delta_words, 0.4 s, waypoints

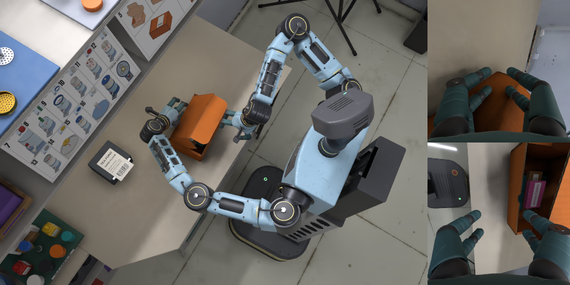R 144 1360 534, -25 96 11, -87 -27 42, 67, tips 18 -37 131, 19 47 129, -19 50 127, -19 -36 131. L -63 1435 650, 43 58 70, 25 -82 52, 24, tips 19 20 131, 19 -20 131, -19 -21 131, -19 20 131. Base. Camera 1491, 5 94 33, 100 -5 0

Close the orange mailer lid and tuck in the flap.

R right 8 up 70 near 4 tipnear 2 tipright 3 close 10t500500501i500490502m500487504r500499500 L right 0 open 1t499502500i500499500m500500501r500501500 B500500500
